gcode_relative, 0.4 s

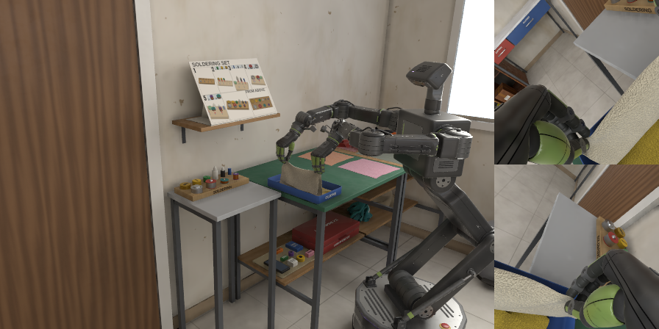R 593 -245 135, 3 1 -100, 92 40 4, 0, tips 15 41 125, 21 56 125, 4 53 126, -13 47 122, -28 49 109. L 481 -84 135, 5 2 -100, -92 -39 -5, 0, tips 15 -38 125, 23 -50 126, 4 -47 125, -12 -47 122, -28 -49 109. Base. Camera 986 1550 711, -11 -94 -31, -99 11 0

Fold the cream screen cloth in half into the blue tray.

T1 G91 G1 X18.2 Y13.8 Z25.3 A-0.6 B2.1 C0.1 S0.6
T2 G91 G1 X19.0 Y13.8 Z25.8 A-0.6 B1.4 C0.0 S0.0
